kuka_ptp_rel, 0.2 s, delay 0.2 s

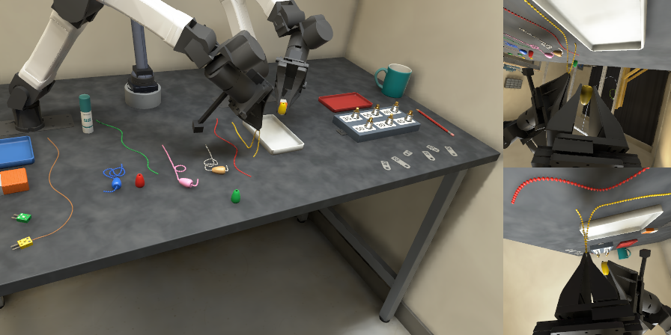R joints 53 34 80 22 64 -24, 350 173 87, 4 77 -64, -100 5 0, 3. L joints -16 -35 148 24 44 -35, 316 263 103, 65 -56 -51, 64 77 -4, 19. Camera 1101 -306 582, -69 44 -57, 46 88 12

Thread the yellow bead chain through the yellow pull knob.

R: PTP_REL {A1 0.00, A2 0.00, A3 -0.65, A4 0.53, A5 0.00, A6 -0.10}
R: GRIP(2.0)
L: PTP_REL {A1 2.33, A2 4.17, A3 0.53, A4 -3.64, A5 -3.37, A6 -2.73}
L: GRIP(17.5)
